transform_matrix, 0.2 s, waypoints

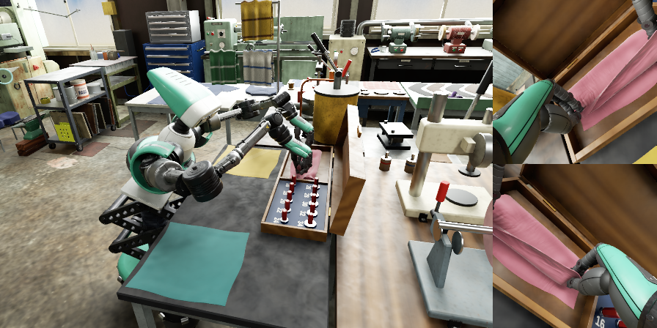R 647 -106 35, 1 0 -100, 100 2 1, 0, tips 14 40 126, 24 49 125, 7 53 127, -10 43 56, -22 42 51. L 656 93 34, 0 0 -100, -97 22 0, 0, tips 14 -46 122, 24 -53 126, 5 -52 125, -10 -43 56, -22 -42 51. Base. Camera 633 -1125 606, -16 87 -47, 99 16 -3
right matrix: -0.022 1.000 0.007 0.647 1.000 0.022 -0.003 -0.106 -0.003 0.007 -1.000 0.035; gripper: 0.000; thumb: 0.014 0.040 0.126; index: 0.024 0.049 0.125; middle: 0.007 0.053 0.127; ring: -0.010 0.043 0.056; little: -0.022 0.042 0.051
left matrix: -0.222 -0.975 0.000 0.656 -0.975 0.222 0.000 0.093 0.000 0.000 -1.000 0.034; gripper: 0.000; thumb: 0.014 -0.046 0.122; index: 0.024 -0.053 0.126; middle: 0.005 -0.052 0.125; ring: -0.010 -0.043 0.056; little: -0.022 -0.042 0.051
base: 0.000 0.000 0.000

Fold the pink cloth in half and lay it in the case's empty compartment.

right matrix: -0.022 0.997 0.079 0.644 1.000 0.023 -0.007 -0.105 -0.009 0.079 -0.997 0.038; thumb: 0.017 0.063 0.117; index: 0.021 0.039 0.121; middle: 0.005 0.041 0.121; little: -0.021 0.041 0.051
left matrix: -0.222 -0.973 0.067 0.654 -0.975 0.222 -0.005 0.093 -0.010 -0.066 -0.998 0.036; thumb: 0.016 -0.057 0.117; index: 0.021 -0.042 0.122; middle: 0.005 -0.044 0.121; little: -0.021 -0.042 0.051
